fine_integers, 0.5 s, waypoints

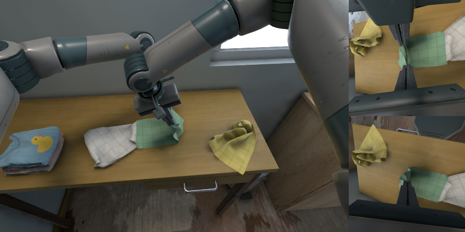R 528 -23 939, 18 -27 -95, -7 96 -29, 2. L 619 -16 923, -18 -28 -94, -13 96 -26, 3. Base. Head -5 49. Camera 134 -6 1422, 65 -5 -75, -8 -100 0
52848,-2302,93937,-1451,29369,-4206,231,61909,-1632,92305,1500,-29122,4016,253,0,0,0,-808,8508

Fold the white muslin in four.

52831,-2502,93737,-1454,29370,-4198,523,61893,-1832,92305,1495,-29125,4018,405,29,-2,-1,-984,8508
